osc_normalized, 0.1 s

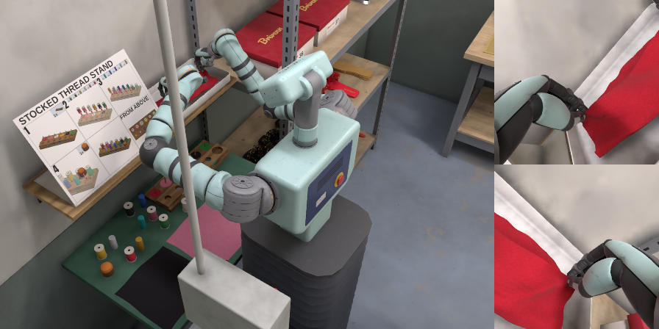R 601 -233 473, 16 -1 -99, 98 -6 16, 0, tips 12 39 102, 16 47 105, 3 45 103. L 584 -38 475, 27 -2 -96, -96 7 -27, 0, tips 12 -40 102, 19 -45 105, 4 -44 105. Base. Camera -525 885 1544, 45 -55 -71, -79 -62 -2

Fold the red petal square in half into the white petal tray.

[0.027, 0.004, -0.005, -0.001, -0.028, 0.001, 1.00, 0.000, 0.000, 0.000, 0.000, 0.000, 0.000, 0.000, 0.000, 0.000, 0.029, 0.005, 0.000, 0.005, -0.067, 0.001, 1.00, 0.000, 0.000, 0.000, 0.000, 0.000, 0.000, 0.000, 0.000, 0.000, 0.000, 0.000, 0.000]
